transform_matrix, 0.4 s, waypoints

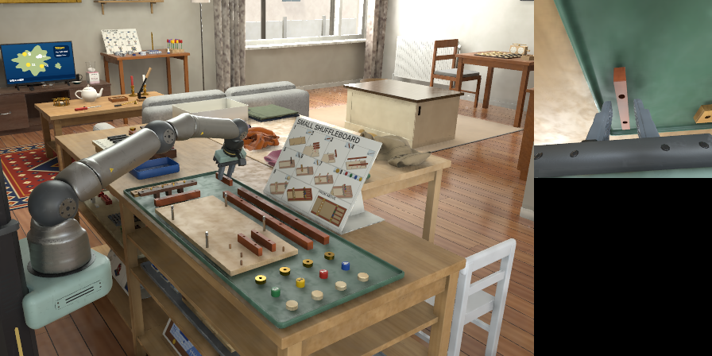R 797 136 33, 13 42 -90, -96 29 0, 29. Base. Camera -558 -1156 693, 73 59 -34, 63 -78 0
matrix: -0.262 -0.957 0.125 0.797 -0.861 0.291 0.418 0.136 -0.437 0.002 -0.900 0.033; gripper: 0.029
base: 0.000 0.000 0.000

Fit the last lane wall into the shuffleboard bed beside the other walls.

matrix: -0.262 -0.957 0.126 0.797 -0.861 0.291 0.418 0.136 -0.437 0.001 -0.900 0.025
